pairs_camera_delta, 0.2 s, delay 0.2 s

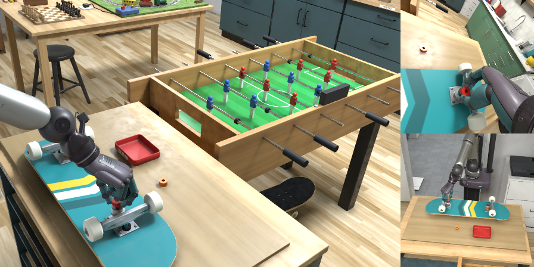R -197 156 990, -7 86 51, 100 5 5, 17, tips 15 30 124, 24 62 126, 6 63 125, -10 43 56, -22 42 51. Camera 774, 6 -85 -52

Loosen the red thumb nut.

position x=+1 y=+0 z=+0 rotation rx=+1.9 ry=-23.1 rz=-14.1 grip=-15 thumb thumb_x=+1 thumb_y=+11 thumb_z=-3 index index_x=-1 index_y=-8 index_z=-2 middle middle_x=+0 middle_y=-5 middle_z=-2 ring ring_x=+0 ring_y=+0 ring_z=+0 little little_x=+1 little_y=-1 little_z=+1
